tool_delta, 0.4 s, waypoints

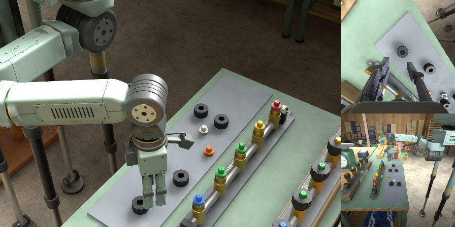R -42 834 649, 0 100 -1, -23 1 97, 44. Camera 916, 0 69 72, 100 0 0

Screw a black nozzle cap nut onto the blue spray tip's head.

R523514526499500440500
